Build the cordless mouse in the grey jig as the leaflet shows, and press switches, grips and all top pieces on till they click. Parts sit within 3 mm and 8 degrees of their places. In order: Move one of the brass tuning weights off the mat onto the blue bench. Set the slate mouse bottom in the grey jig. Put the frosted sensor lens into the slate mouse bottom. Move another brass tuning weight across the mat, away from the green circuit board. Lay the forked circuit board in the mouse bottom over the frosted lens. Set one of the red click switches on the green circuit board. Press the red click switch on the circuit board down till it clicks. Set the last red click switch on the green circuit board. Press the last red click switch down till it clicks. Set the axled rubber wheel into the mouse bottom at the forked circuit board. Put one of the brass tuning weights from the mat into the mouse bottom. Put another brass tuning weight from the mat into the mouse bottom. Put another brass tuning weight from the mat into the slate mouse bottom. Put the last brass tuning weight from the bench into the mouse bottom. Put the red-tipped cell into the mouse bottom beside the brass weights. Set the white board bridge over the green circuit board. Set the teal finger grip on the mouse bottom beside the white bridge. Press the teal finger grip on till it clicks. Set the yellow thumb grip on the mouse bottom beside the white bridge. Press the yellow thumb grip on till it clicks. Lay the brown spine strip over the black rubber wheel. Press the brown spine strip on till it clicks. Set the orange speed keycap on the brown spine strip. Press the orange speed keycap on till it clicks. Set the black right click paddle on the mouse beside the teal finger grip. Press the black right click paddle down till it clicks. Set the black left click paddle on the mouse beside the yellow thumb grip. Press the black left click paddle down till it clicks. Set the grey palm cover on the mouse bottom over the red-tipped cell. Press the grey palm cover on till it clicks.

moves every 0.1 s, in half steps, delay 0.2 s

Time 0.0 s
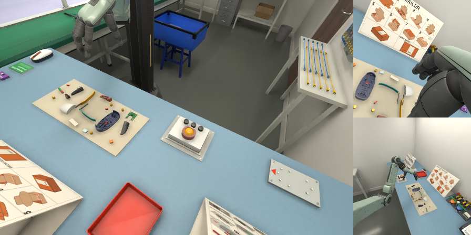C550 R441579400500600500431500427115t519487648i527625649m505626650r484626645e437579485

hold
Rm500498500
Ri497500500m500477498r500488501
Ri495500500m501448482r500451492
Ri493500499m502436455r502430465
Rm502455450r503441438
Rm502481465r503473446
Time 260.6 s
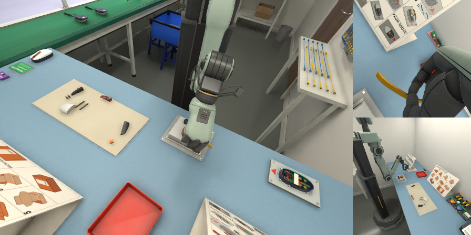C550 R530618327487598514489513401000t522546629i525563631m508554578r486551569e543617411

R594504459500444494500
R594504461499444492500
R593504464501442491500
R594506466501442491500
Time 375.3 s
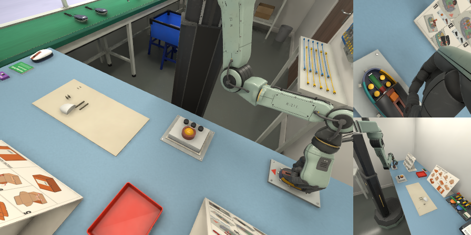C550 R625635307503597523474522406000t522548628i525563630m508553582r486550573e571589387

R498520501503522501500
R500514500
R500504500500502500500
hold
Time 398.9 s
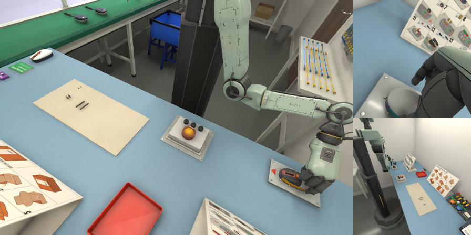C550 R639635304514599492452499412043t519513649i520598650m508553590r486548580e578603390

R532492539505498509500
R524496529505500507500
R511504513
R501506502
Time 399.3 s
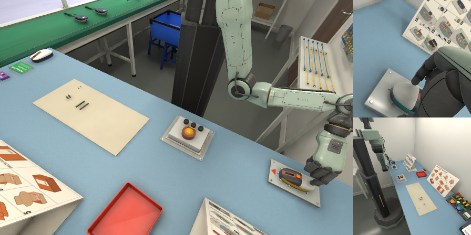C550 R644632312508600495453500412043t519513649i520599650m508553590r486548580e582601390

hold
R500500500
hold
hold
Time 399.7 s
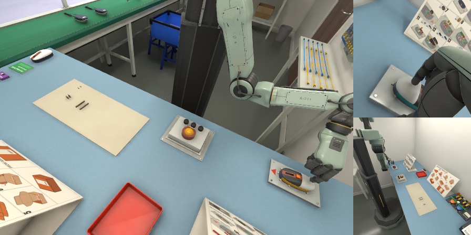C550 R645632313507600496453500412043t519513649i520599650m508553590r486548580e584601390

R498504501500498500500
R498508501500496500500
R498508501
R498508501
R500510500
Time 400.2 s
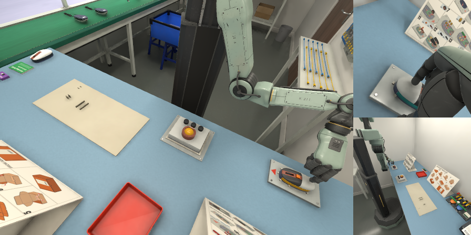C550 R645633314507600496454500411043t519513649i520599650m508553590r486548580e583601391

R500514500
R500516500
R498522501
R499526503
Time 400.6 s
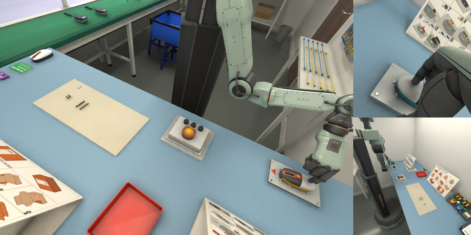C550 R645635314507600496454499411043t519513649i519598650m508553590r486548580e583601391

R501530502
hold
R498526501i501501501
R498516501
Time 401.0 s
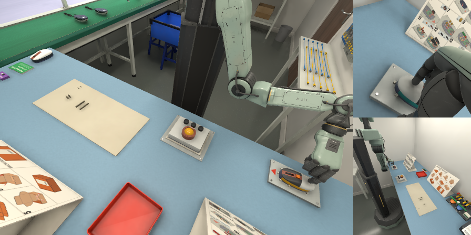C550 R645635313506600494454497411043t519513649i519598649m508553590r486548580e583601392

R498506501i501501502
R498496501
R498490501
R499486498504502499500
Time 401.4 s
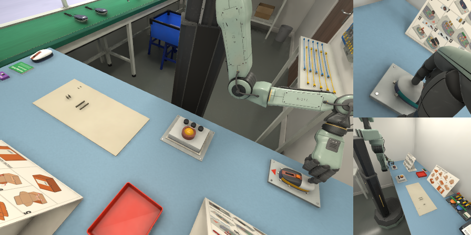C550 R645635314506600494454497411043t519513649i519599650m508553590r486548580e583602392

R502486499i500499499
R502492499502502499500
hold
hold
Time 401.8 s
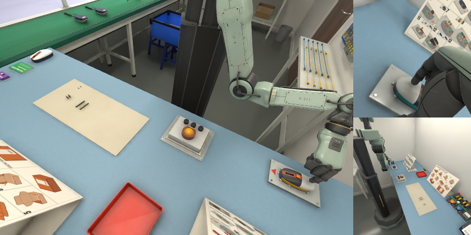C550 R645633314507600496453500412044t519513649i520599651m508553590r486548580e584601391

hold
R500480500t501499500i500502500
R503458497t501495500i500506500
R513440484t500492500i500509500
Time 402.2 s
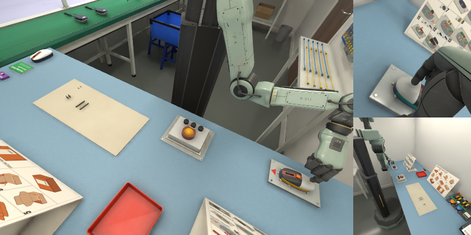C550 R645632313507600497453500412043t519513649i520598650m508553590r486548580e584601390

R523430470500500500500t500489500i500510500
R527420466t500489500i500510500
R523420472t500491500i500508500
R515434483
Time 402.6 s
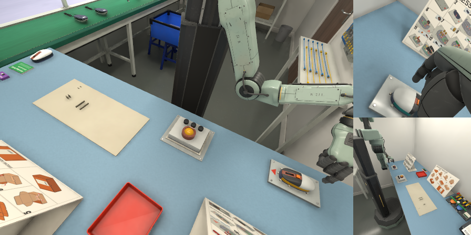C550 R647622311507600496453500412053t520507649i520606650m508553590r486548580e589597386

R506454493
R501476497
hold
hold
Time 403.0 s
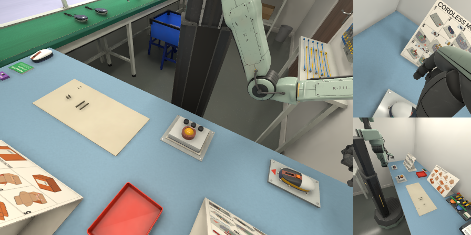C550 R652606306507600497453500412068t519496649i520616650m508553590r486548580e597590380

hold
hold
hold
hold
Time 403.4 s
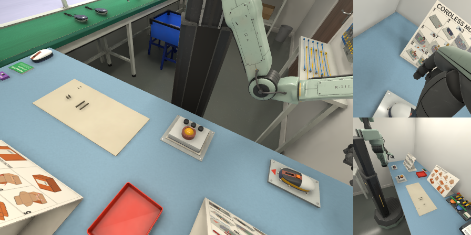C550 R652605306507600496453500412069t519496649i520616650m508553590r486548580e597590380

hold
hold
hold
hold
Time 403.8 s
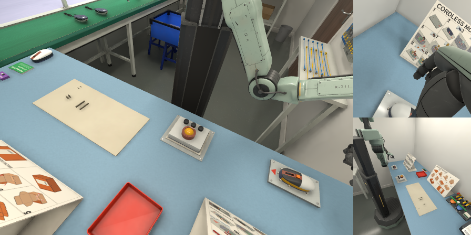C550 R652605306507600496453500412069t519496649i520616650m508553590r486548580e597590380

done
